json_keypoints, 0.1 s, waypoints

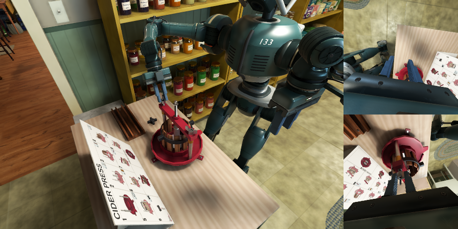R 454 -165 989, 15 47 -87, -95 31 0, 19. L 401 269 1096, 0 0 -100, 96 -28 0, 37. Base. Camera 828 327 1438, -49 -57 -66, -74 67 -4
{"right": {"points": [436.7, -221.5, 1093.3, 473.2, -171.0, 988.9, 435.8, -158.9, 989.1]}, "left": {"points": [401.3, 269.1, 1215.6, 428.1, 261.4, 1095.5, 373.9, 277.3, 1095.7]}, "base": [0.0, 0.0, 0.000]}

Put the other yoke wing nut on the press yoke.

{"right": {"points": [436.2, -220.3, 1082.8, 463.7, -167.0, 978.3, 444.1, -160.5, 978.6]}, "left": {"points": [401.7, 268.0, 1215.8, 427.9, 261.4, 1095.5, 373.7, 277.3, 1096.1]}, "base": [0.5, 0.3, 0.000]}
